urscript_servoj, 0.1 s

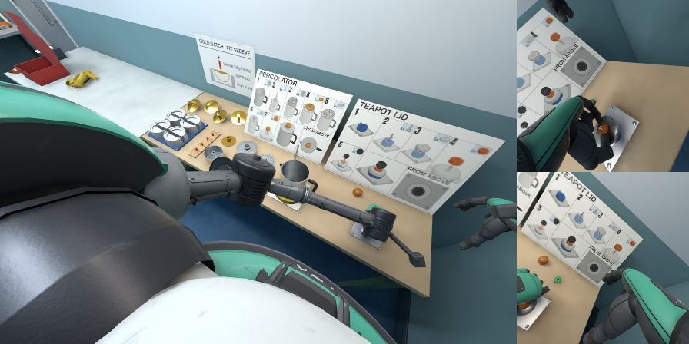R joints 0 56 -4 117 42 -67 27, 452 -332 998, 1 1 -100, 100 0 1, 96, tips 15 -10 123, 23 104 124, 6 105 125, -10 40 66, -21 39 59. L joints 50 -6 -91 64 16 -55 64, 418 -198 829, 0 0 -100, -90 44 0, 10, tips 17 -29 106, 18 -64 108, 6 -45 64, -10 -42 58, -22 -42 52. Torso joints 386. Base. Head 31 54. Camera 69 37 1433, 49 30 -82, 51 -86 -1
servoj([-0.0066, 0.9844, -0.0632, 2.0492, 0.7300, -1.1620, 0.4658]) # right
rq_move(0) # right
set_thumb([0.015, -0.010, 0.123]) # right
set_index([0.023, 0.104, 0.124]) # right
set_middle([0.006, 0.105, 0.125]) # right
set_ring([-0.010, 0.040, 0.066]) # right
set_little([-0.021, 0.039, 0.059]) # right
servoj([0.8654, -0.1085, -1.5935, 1.1167, 0.2874, -0.9652, 1.1254]) # left
rq_move(228) # left
set_thumb([0.017, -0.029, 0.106]) # left
set_index([0.018, -0.064, 0.108]) # left
set_middle([0.006, -0.045, 0.064]) # left
set_ring([-0.010, -0.042, 0.058]) # left
set_little([-0.022, -0.042, 0.052]) # left
set_torso([0.386])
set_base([0.000, 0.000, 0.0000])
set_head([0.5380, 0.9468])

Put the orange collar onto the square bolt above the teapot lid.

servoj([-0.0059, 0.9842, -0.0635, 2.0484, 0.7303, -1.1619, 0.4653]) # right
rq_move(63) # right
set_thumb([0.015, 0.006, 0.124]) # right
set_index([0.024, 0.088, 0.125]) # right
set_middle([0.006, 0.092, 0.125]) # right
set_ring([-0.010, 0.040, 0.065]) # right
servoj([0.8645, -0.1097, -1.5941, 1.1124, 0.2884, -0.9637, 1.1246]) # left
rq_move(226) # left
set_thumb([0.017, -0.028, 0.106]) # left
set_index([0.018, -0.065, 0.108]) # left
set_little([-0.021, -0.041, 0.052]) # left
set_base([0.000, 0.000, -0.0001])
